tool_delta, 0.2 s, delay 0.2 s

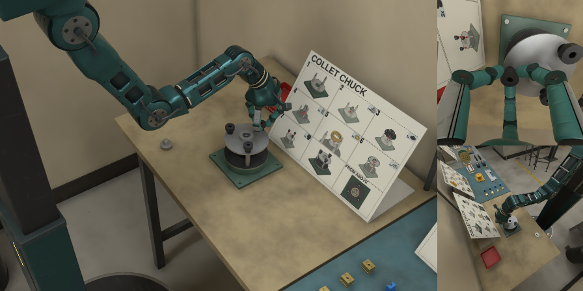R 108 1131 1241, 0 100 -1, -98 0 -18, 21, tips 0 -19 152, 16 9 152, -16 9 152. Base. Camera 2101, -1 70 71, 100 1 0

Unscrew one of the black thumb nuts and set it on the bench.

R500500498500499483485t500513494i486492492m516491491 B500500500
